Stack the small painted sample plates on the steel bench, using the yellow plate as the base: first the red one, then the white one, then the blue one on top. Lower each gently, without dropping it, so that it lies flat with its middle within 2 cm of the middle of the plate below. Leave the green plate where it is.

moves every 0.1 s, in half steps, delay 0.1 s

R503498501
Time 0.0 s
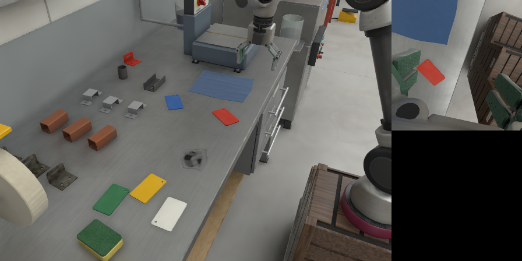C538 R559637518500600499591500458112

R497504497500494500500
R489512491501486502466
R479526486501476502500
R470536480500468500500
R464542478500462500500
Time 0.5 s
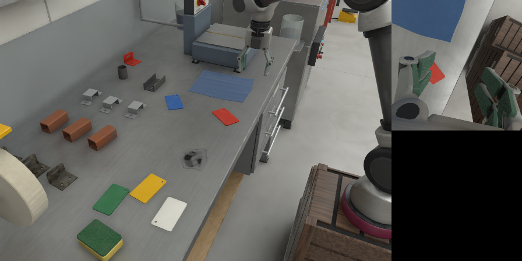C538 R556641516500600499595500468077

R463544476500460500500
R463544476501460502500
R463544476500460500500
R463546476500460500500
R463548476501460502500
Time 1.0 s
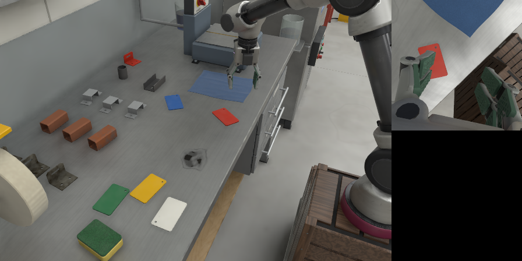C538 R546653510501600500600499503078

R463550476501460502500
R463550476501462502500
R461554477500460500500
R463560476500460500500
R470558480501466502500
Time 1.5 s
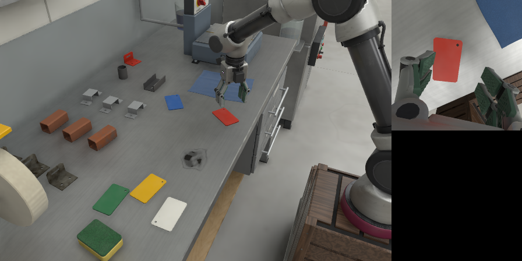C538 R536666504501600500593499537078

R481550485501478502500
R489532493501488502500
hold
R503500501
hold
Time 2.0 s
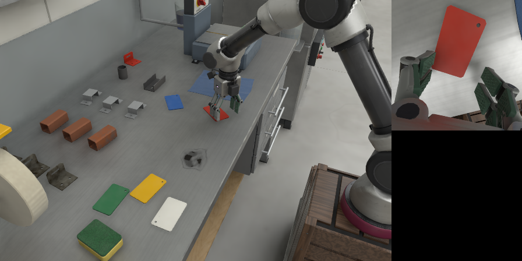C538 R532676501500600500587500550078

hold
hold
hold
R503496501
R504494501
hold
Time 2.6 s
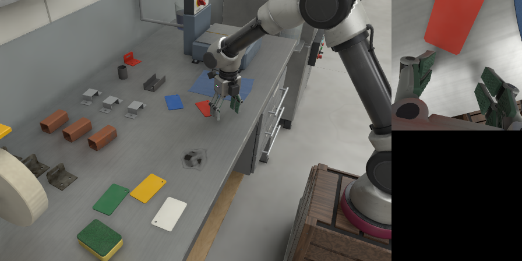C538 R532676501500600500587500550078

hold
hold
R486490515500504500500
R468484531500508500500
R444486554500512500500
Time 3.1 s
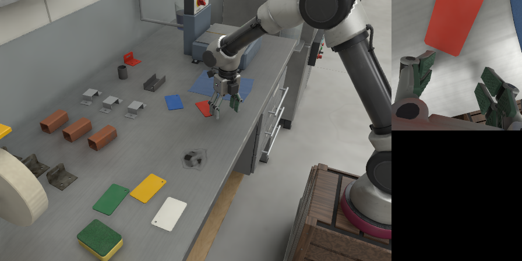C538 R530675503500600500588500548078

R432496564500514500500
R439506558500514500500
R458512539500510500500
R481508519
hold
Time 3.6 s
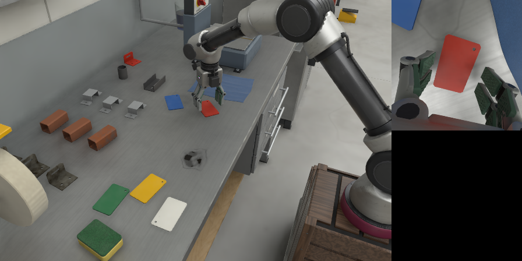C538 R516676515501600500592499539078

R503498501501500502500
hold
hold
R502510499
R502520499
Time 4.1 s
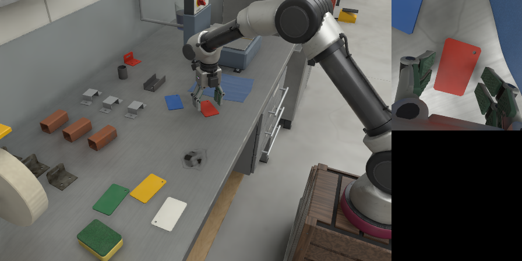C538 R516676515500600500592500539078

R502520499
R502508499
R502500499
hold
R503498501500500500470
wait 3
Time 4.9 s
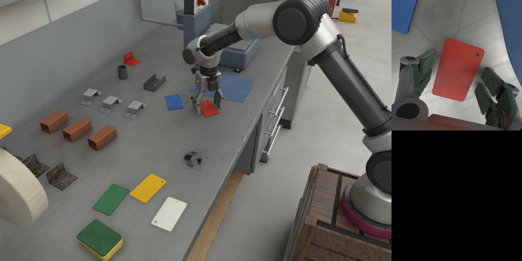C538 R516680515500600500592500539078

hold
R503498501
hold
hold
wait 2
R495488485501504502500
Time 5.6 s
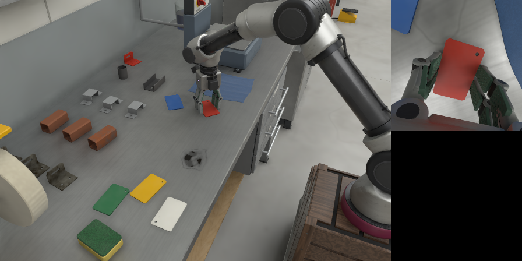C538 R516679515500600500592500539059

R485472465501510502500
R470462434500518500500
R461464412500524500500
R455472399500528500500
R454478395498528501500
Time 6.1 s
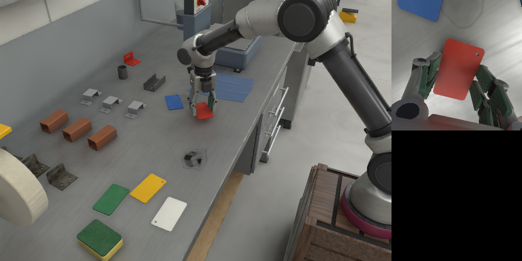C538 R510673501500600501597500526059

R452484396498528501500
R452484396498530501500
R452488396498530501500
R454490395498528501500
R452492396499528503500
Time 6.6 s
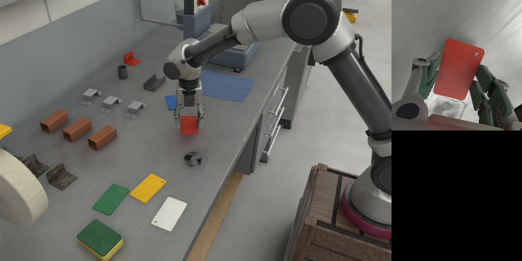C538 R498670474500600500600500501059

R452494396499528503500
R452496396498530501500
R454498395498530501500
R454500395498530501500
R454502395498528501500
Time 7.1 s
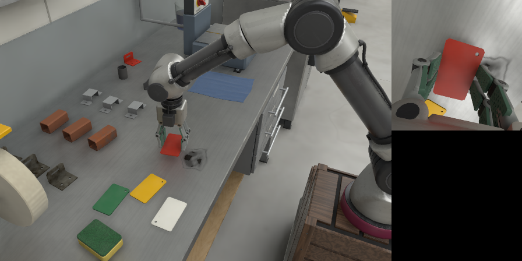C538 R486669448500600501597500475059

R452504396498528501500
R452506396499528503500
R452510398499528503500
R456516403499528503500
R467520424498522501500
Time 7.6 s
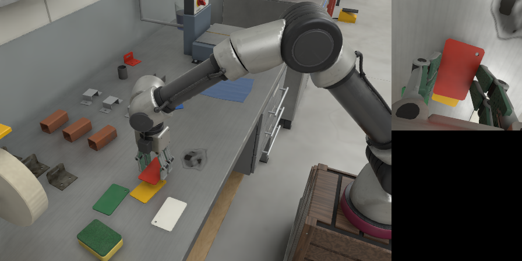C538 R474672421500600501588500452059

R478522450498514501500
R491514478
hold
hold
hold
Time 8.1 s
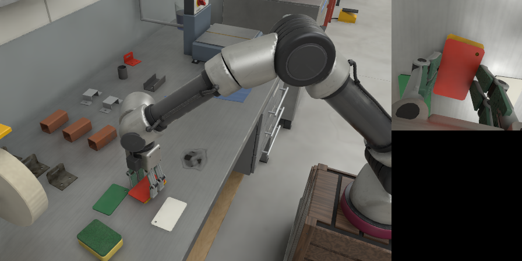C538 R470676412500600500583500445059

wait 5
R501498502
R501502502
R503506501
R503506501
R503504501
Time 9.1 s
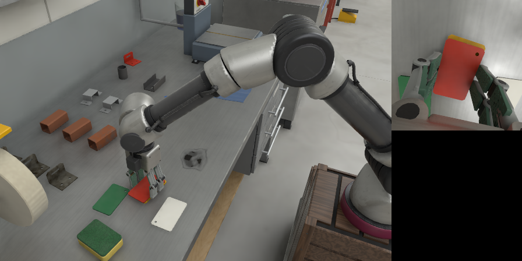C538 R470677412500600500583500445059

R503504501
R503506501
R503496501
hold
hold
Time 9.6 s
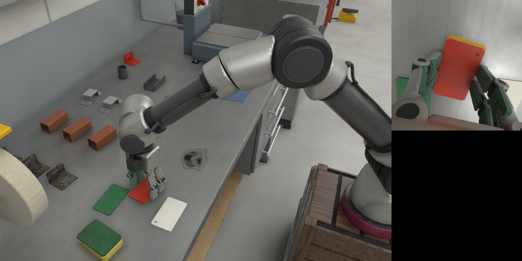C538 R470678412501600500583500445059

hold
hold
hold
R502496499500500500514
hold
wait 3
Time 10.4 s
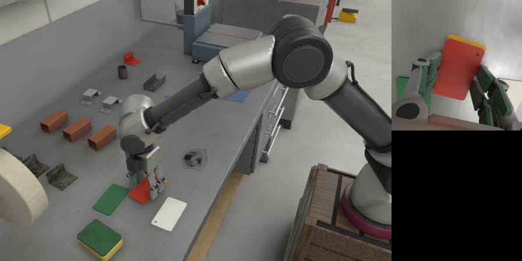C538 R470678412500600500583500445059

hold
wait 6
R504496501
R504496499
hold
hold
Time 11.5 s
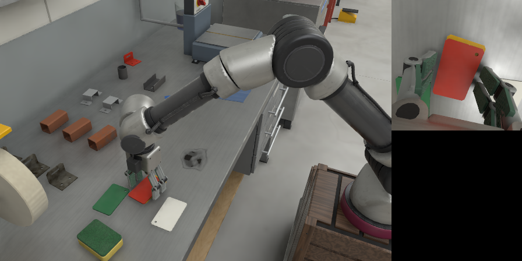C538 R470678412500600500583500445073

hold
R511480490499498503505
R523464474499496503500
R540460447500490500500
R554474426499486498500
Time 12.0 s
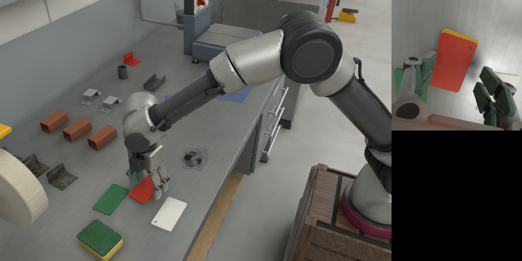C538 R472674409499600500584501446073

R562492413500482500500
R563506417500484500500
R549520436500488500500
R529524461499492498500
R514518485
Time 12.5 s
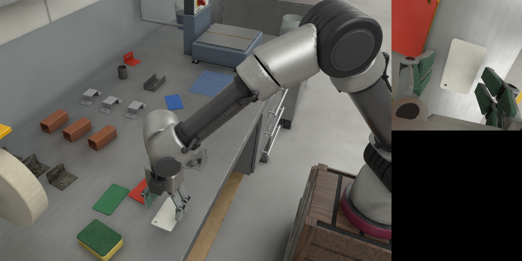C538 R486675391499600501590501457078

hold
hold
R503496501
hold
R503500503
R506508511
